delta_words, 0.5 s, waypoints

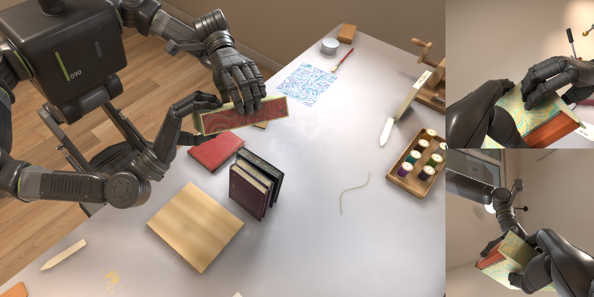R -13 456 427, 96 2 27, -16 -74 65, 34, tips 15 21 124, 20 70 126, 4 70 125, -13 70 122, -27 69 109. L 25 452 434, 24 67 -70, -18 74 65, 96, tips 16 22 118, 21 -116 118, 4 -113 121, -12 -113 118, -28 -108 99. Camera 1608, 0 80 61, 100 0 0

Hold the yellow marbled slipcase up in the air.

R left 1 tipaway 0 close 14t503540484i500475491m500489497r500496499l500497500 L left 2 up 6 away 10 tipnear 9 ccw 1 tipright 3t499506496i500495496m500494496r500494496l500495496
